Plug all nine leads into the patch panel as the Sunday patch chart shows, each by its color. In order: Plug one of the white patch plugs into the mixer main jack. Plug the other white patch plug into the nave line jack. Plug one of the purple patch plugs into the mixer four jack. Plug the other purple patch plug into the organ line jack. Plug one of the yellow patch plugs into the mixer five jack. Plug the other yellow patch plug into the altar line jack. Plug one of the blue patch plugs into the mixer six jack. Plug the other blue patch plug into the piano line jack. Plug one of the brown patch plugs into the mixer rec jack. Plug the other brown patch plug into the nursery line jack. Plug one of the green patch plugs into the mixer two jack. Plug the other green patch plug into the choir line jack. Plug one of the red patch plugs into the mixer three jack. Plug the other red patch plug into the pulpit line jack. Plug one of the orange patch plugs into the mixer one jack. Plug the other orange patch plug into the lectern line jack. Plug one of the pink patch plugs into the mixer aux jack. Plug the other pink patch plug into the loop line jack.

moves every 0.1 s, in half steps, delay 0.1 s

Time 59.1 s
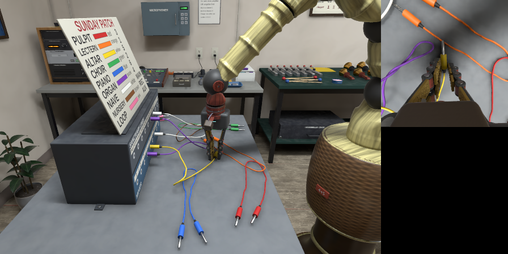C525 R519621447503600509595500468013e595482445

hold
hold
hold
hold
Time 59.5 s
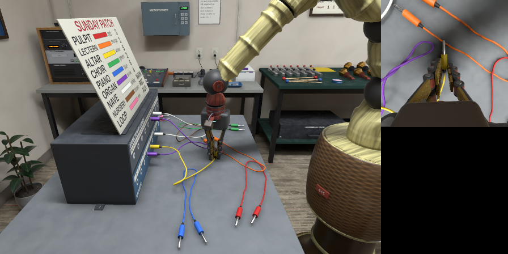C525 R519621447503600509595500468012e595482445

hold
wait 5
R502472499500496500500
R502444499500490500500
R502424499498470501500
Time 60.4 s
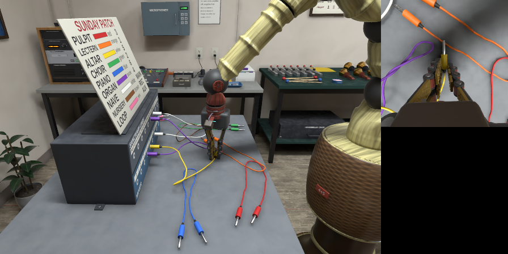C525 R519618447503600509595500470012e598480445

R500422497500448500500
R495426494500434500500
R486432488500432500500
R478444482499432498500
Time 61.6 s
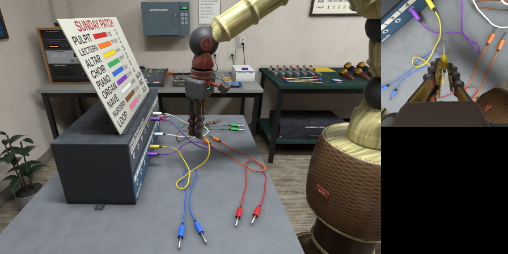C525 R499589430493600505546499589012e599477439

R438480460498436501500
R431490470498450501500
R428502483498468501500
R438510495498484501500
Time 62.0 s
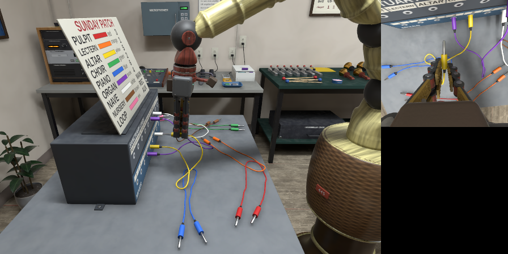C525 R485586422492600501506499600012e588485437

R451510503
R475504504
hold
R503494500
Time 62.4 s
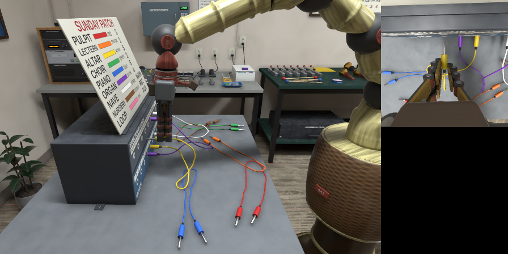C525 R476589422492600500502500600012e583489436

hold
hold
R496498501500498500500
R490494500
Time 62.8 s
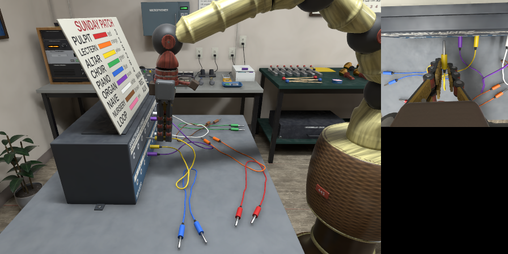C525 R476588422492600501502500600012e582490436

R487494500
R486496501501500502500
R481498502
R477496503
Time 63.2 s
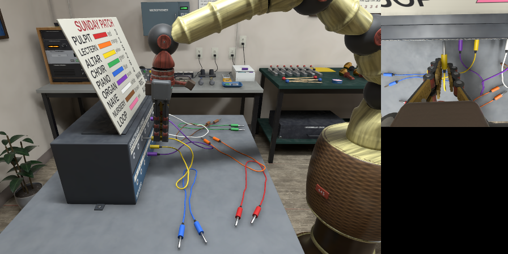C525 R473588422491600501501499600012e580492436

R471498502
R468496502
R466496502
R461496502
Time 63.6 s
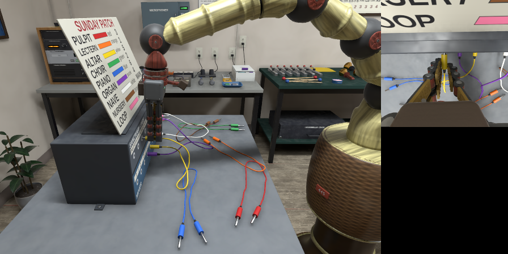C525 R468588422493600501501499600012e574498436

R466496502
R473496501
R480496500
R488496501
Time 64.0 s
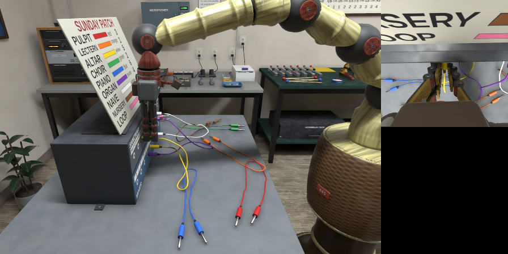C525 R466588422495600502501499600012e571503435

R494496499
R498494501
R498494501
hold
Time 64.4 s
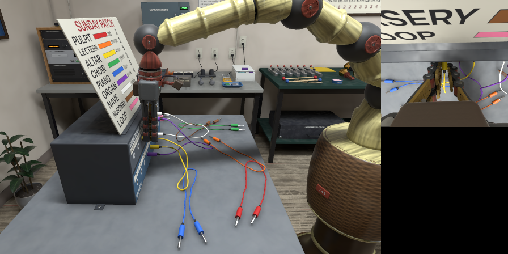C525 R466588422493600501501499600012e573500436

hold
R497494500500500503510
R497494500500500503506
hold
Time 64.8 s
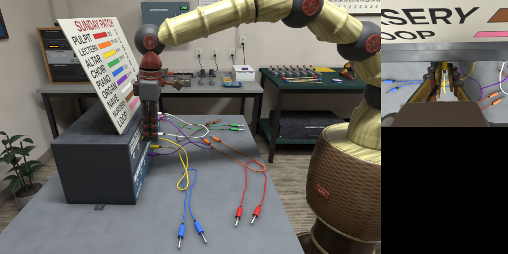C525 R466588422493600501501499600012e573499436

hold
hold
hold
hold
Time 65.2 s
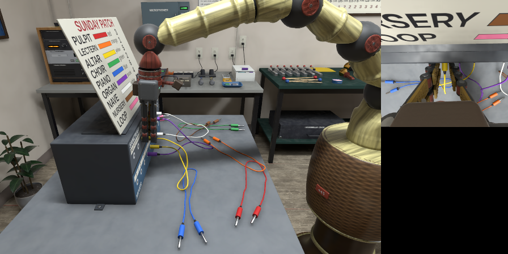C525 R465588422492600501501499600018e574499436

hold
R508482501
R513462500
R526458487498486501513
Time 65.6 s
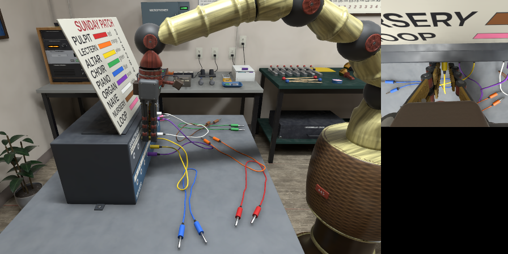C525 R466586422492600501501499600018e575497436

R548476467500462503500
R566500451500442503500
R571514442500434503500
R570524440498432501500
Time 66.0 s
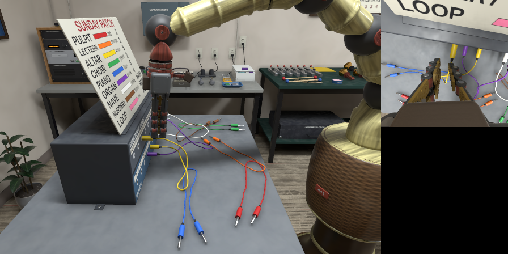C525 R476583415490599498471499596018e585487434

R567528440498430501500
R561530439497430502500
R556530436496430501500
R551530435496430501500
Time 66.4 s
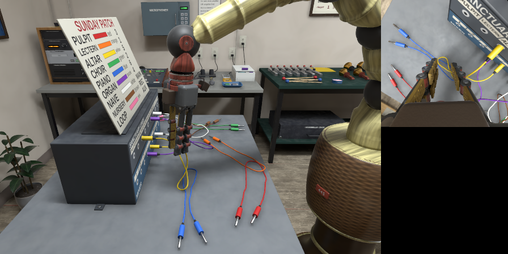C525 R489590402491599492428499569031e592483430

R543532431496430501500
R536534429496430501500
R532538427494430499500
R522536424494430499500
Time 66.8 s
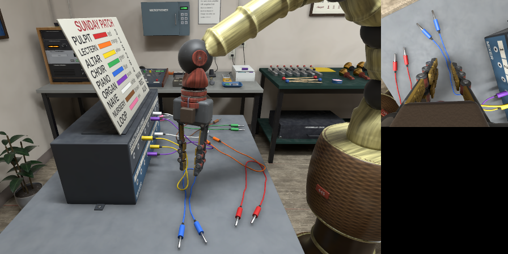C525 R498598387496599487403499524031e591486424

R515536422496430501500
R510534429496436501500
R506528442497450500500
R503516465497468500500
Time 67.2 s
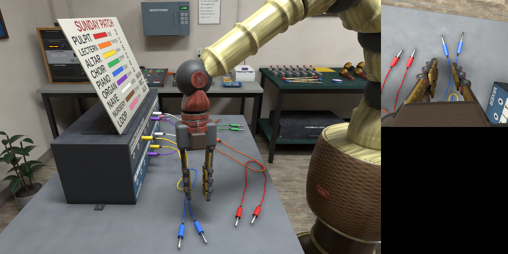C525 R501606370504599485403500476031e586493416

R503504488497486500500
R503496500
hold
hold
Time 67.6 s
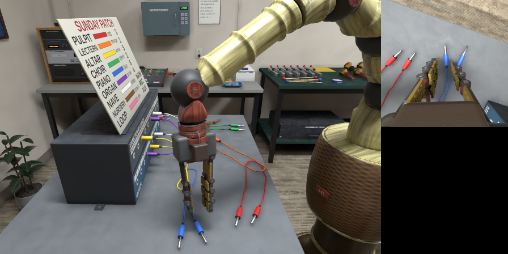C525 R501607367506599484406500467031e585495415

hold
hold
R501498504
hold
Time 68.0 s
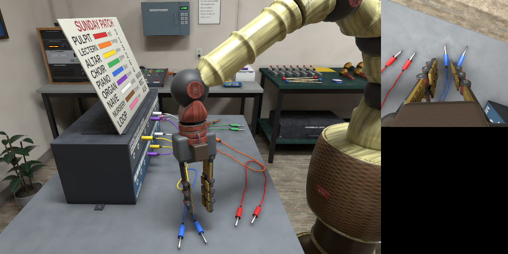C525 R501608367506599484406500467031e585495415

hold
hold
R501516504500498500500
R501536504
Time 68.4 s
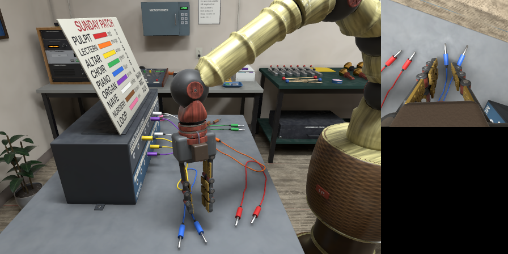C525 R501608367506599484406500467031e585495416

R501550504500498500500
R500546503498498501500
R501536504498498501500
R502528503
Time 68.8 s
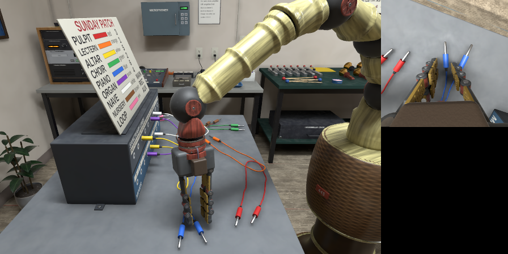C525 R500619368506598484406500465031e582500415

R502514503
hold
R501502502500500500469
hold
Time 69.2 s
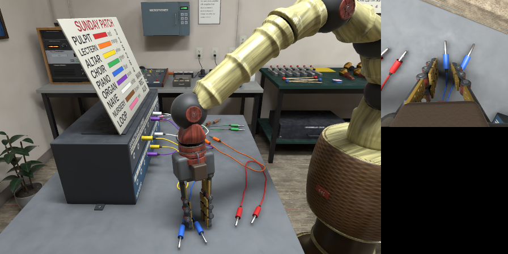C525 R500621368506599484406500465031e581501414

hold
Re492502496
hold
hold
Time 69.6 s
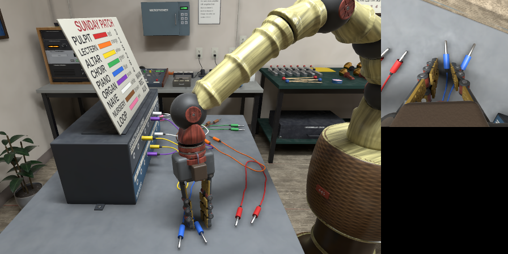C525 R501621368507599485406501465020e581501414

hold
hold
hold
hold
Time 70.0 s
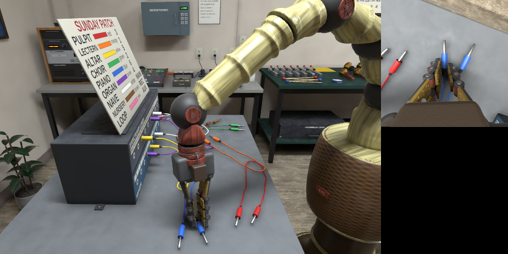C525 R500621368506599484406501465013e581501414

hold
hold
R502472503498502501500
R502442506498508504500
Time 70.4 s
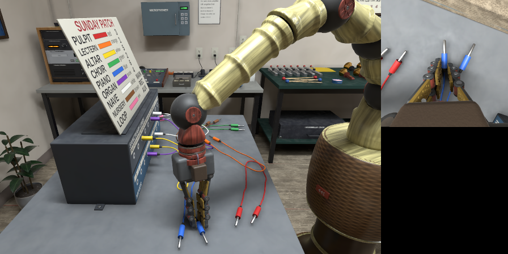C525 R500620368506599484406500466012e581500414

R503412520499526508500
R507406538499544511500
R506410559500556516500
R505418575502558516500
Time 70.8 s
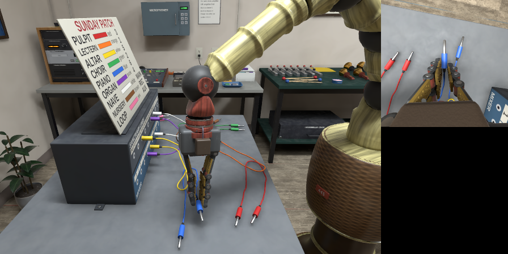C525 R501602375492598483401491493012e593485421

R503424582504558515500
R501428583505560513500
R501434586508560514500
R498440591510562515500
